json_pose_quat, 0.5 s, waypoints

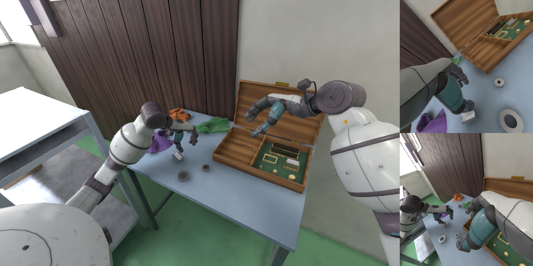R 769 -63 1173, -37 60 -71, 86 52 -1, 80, tips 21 7 153, 30 109 154, 6 107 154. L 760 238 959, 0 -1 -100, -96 27 -1, 52, tips 22 -22 153, 30 -94 155, 6 -94 154. Base. Camera 239 -205 1554, 65 45 -61, 52 -85 -8
{"right": {"position": [0.769, -0.063, 1.173], "rotation": [0.332, -0.457, -0.805, -0.184], "gripper": 0.080, "thumb": [0.021, 0.007, 0.153], "index": [0.030, 0.109, 0.154], "middle": [0.006, 0.107, 0.154]}, "left": {"position": [0.760, 0.238, 0.959], "rotation": [0.000, 0.603, -0.797, 0.004], "gripper": 0.052, "thumb": [0.022, -0.022, 0.153], "index": [0.030, -0.094, 0.155], "middle": [0.006, -0.094, 0.154]}, "base": [0.000, 0.000, 0.000]}

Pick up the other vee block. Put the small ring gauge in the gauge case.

{"right": {"position": [0.762, -0.009, 1.120], "rotation": [0.238, -0.488, -0.829, -0.132], "gripper": 0.056, "thumb": [0.021, 0.020, 0.153], "index": [0.029, 0.094, 0.154], "middle": [0.006, 0.094, 0.154]}, "left": {"position": [0.750, 0.262, 0.958], "rotation": [0.000, 0.599, -0.800, 0.004], "middle": [0.006, -0.095, 0.154]}}
